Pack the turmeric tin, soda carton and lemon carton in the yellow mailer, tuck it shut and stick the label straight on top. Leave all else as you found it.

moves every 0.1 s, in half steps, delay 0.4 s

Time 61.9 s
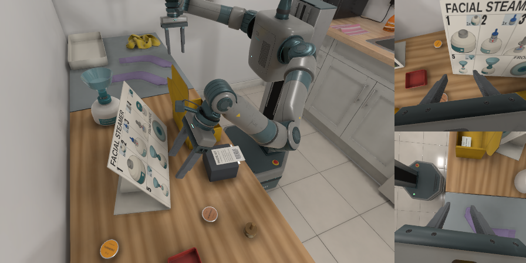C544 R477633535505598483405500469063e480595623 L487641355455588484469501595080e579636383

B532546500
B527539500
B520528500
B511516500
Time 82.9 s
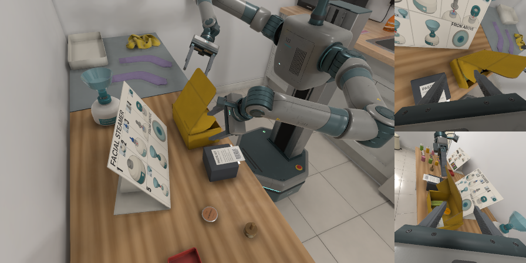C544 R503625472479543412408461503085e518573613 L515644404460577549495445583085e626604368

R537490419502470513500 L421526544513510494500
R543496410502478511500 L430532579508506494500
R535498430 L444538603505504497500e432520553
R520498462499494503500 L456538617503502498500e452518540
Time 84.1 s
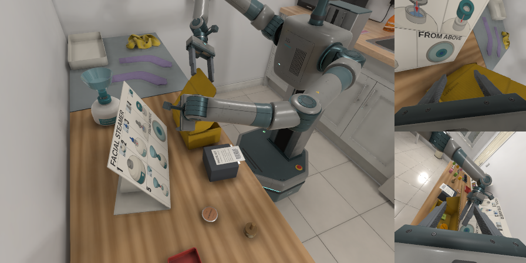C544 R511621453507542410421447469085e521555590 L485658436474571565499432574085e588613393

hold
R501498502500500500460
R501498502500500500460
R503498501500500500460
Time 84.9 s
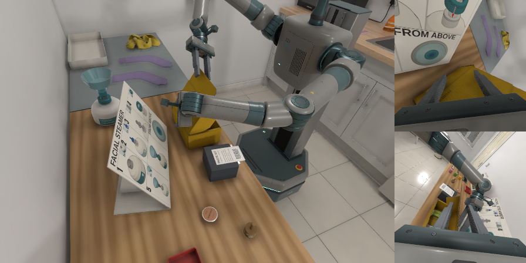C544 R511621453507542410421447469037e521555590 L483659441474571566499432573085e586614394

R513506505494500516500 L505498504
R526514509486500536500 L508498504501502502500
R532522515481500551500e435674572 L509498506
R527522515477500559500e442688564
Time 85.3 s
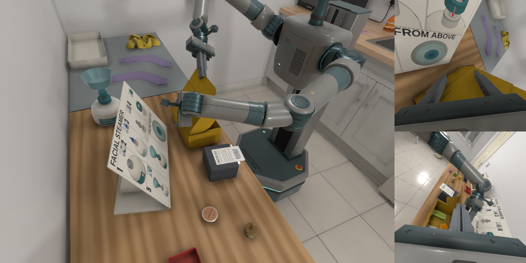C544 R511621453507542410421447469002e521555590 L483659441474571566499432573085e586614394

R519522514475500560500
R518520509474500561500
R517518508476500557500e478682522
R513516505478500553500e489692519
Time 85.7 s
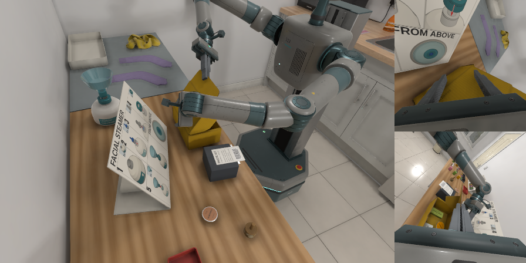C544 R515624455498536407435429474002e513576599 L484659442475571566500432573085e587615394

R509516503479500548500e500702514 Le492494506
R507518503480500545500e514708510
R507518503481500544500e527702504
R508518504481500544500e540696499
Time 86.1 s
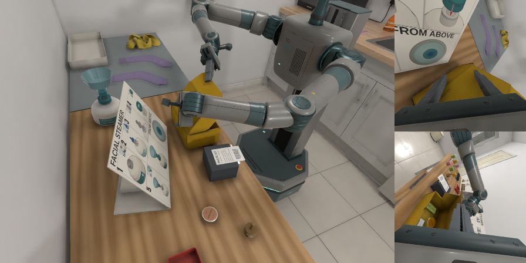C544 R517627456489523403460410484002e509602604 L484659441474571566500432573085e587614394

R507522503480500545500e555698496
R503524501479500548500e569694492
R500526500477500552500e579684488
R499528498478500553500e583664487
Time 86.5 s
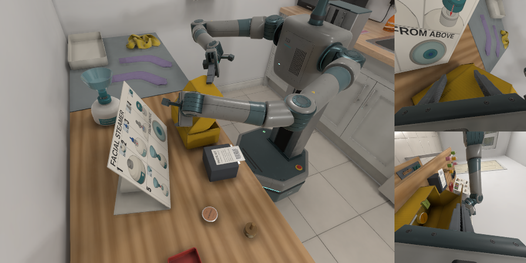C544 R518630456485510402482402492002e511633605 L484659442474571566500432573085e587614393

R497528499476502557500e583642487
R493532497474502566500e579620485
R491532497473502564500e564592488
R493524497481502547500e543560488
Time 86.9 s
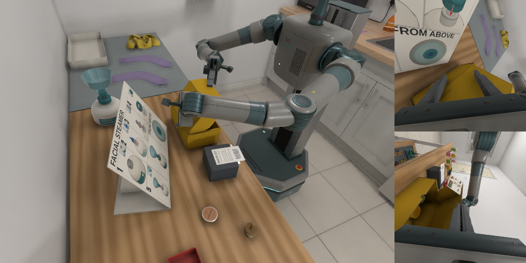C544 R518635457485496401509400503002e522661604 L484659442474571566500432573085e587614393

hold
hold
hold
R501498502
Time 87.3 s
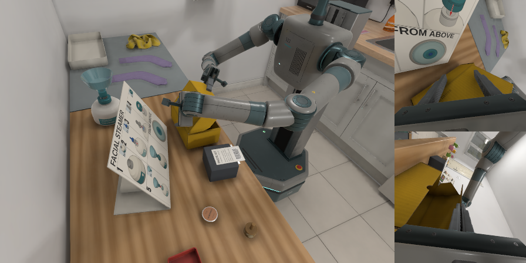C544 R517640456490478403540410516002e532676603 L484659442474570566500432573085e587614393

R500500500500502500540
R486518493504502488540 L503498498498504504500
R470542484512502471540e497502485 L504498495497510509500
R474550483525502437514e496502483 L506498494495512511500
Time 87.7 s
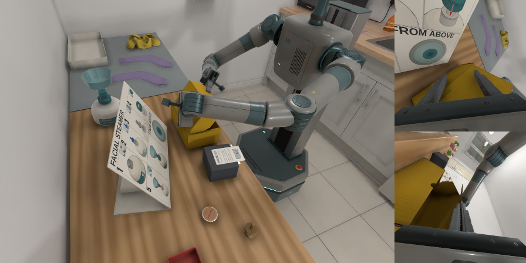C544 R517640456490477403543412517002e533678603 L484659442474570566500432573085e587614394

R494544492537500405500e491498480 L507498496497510509500
R519534504546500382500e482486476 L507500500496510508500
R531536510552500373500e469472468 L509500503497512509500
R535540513549500380500e463464467 L512504504495516513500
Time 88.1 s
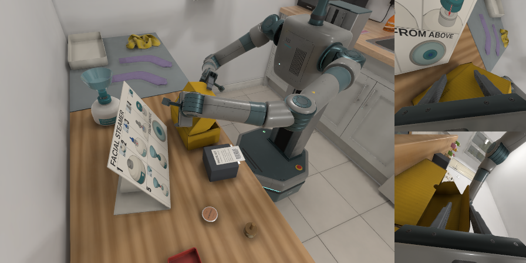C544 R513645454487483402531406512056e533678602 L484659441474570566505433574085e587614393

R532544512543500396500 L514504503492520517500
R528552510534498422500 L517506503490524521500
R523558509524500446500 L519506504490528524500
R517556508515500466500 L518508505490526524500
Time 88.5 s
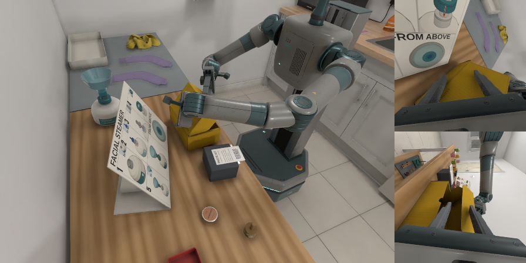C544 R516650455487516402468406489057e530675598 L485659441474570566514435575085e588614393

R513550505 L514508507490524521500
R512540507505500489500 L513508508492522517500
R511532505 L512506511494522516500
R511522505 L511506512494520516500
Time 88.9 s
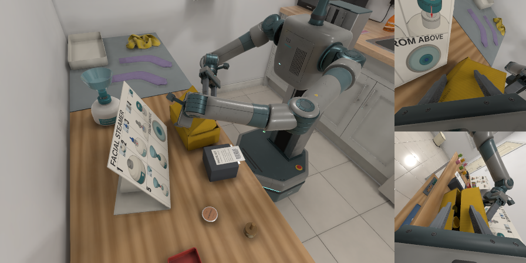C544 R520658457497533406437426476056e528674596 L487660441474570566531441575085e590616391

R513512505 L512506514493520519500
R527494511 L510508515493522519500
R546476518 L512510514492524520500
R546454515509504499500 L511516517488530525500
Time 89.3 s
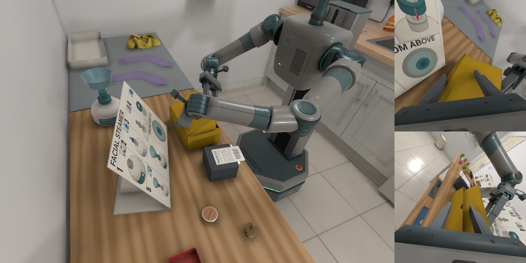C544 R522664457498535406434429475056e531676597 L489661442474571566545449573086e591617390

R534438508520506494500e453452455 L512516518486536533500
R517440500522508493500e442436450 L512520521484542540500
R506458498 L511522519484544540500
L508522516486534533500
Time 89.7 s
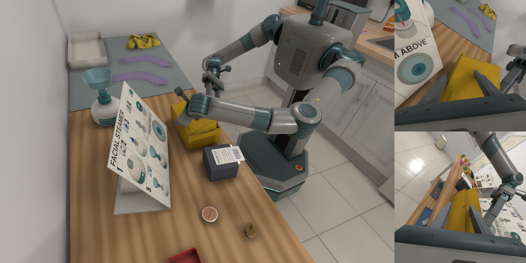C544 R528662459498536407434430474056e531677598 L490662444475570567559457568085e592619390

L505520511
L504514507
R503498501 L504514502
L501486497
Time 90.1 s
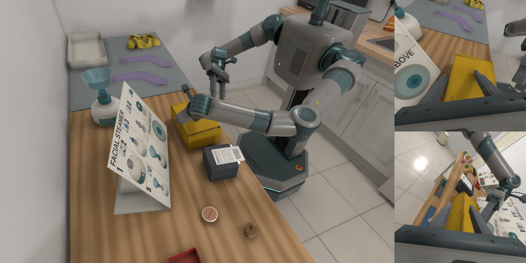C544 R529655459496545411431434470056e524669592 L491665447475570566580476555085e592623390

L500446493e494462499
L528418474495500503500
R503496501 L570406453494502506500
R478480486514504495500 L610426431496502508500
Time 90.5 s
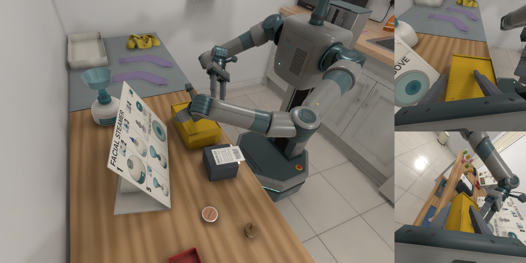C544 R530655460496545411431434470056e524668592 L492664448475570567583479552085e592624390

R440458465533510488500 L630448417496502508500
R404442447554518480500 L631470405488504522500e648494412
R385436440567522474500 L624490395476508543500
R386448442571524474500 L613506395467512558500
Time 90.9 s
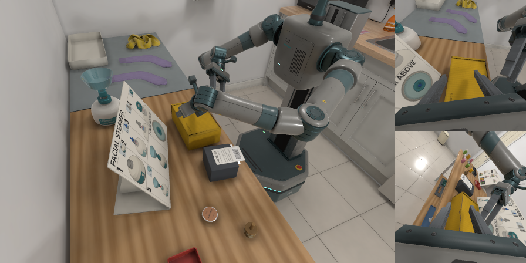C544 R529654459496545411430435470056e523668591 L499653442474571565583483553085e600617382

R396466449568524476500 L599514404465512562500
R405488456565524478500 L587520415465512560500
R412500463559522480500 L573520426470510552500
R424504469549518484500 L561518440474510547500
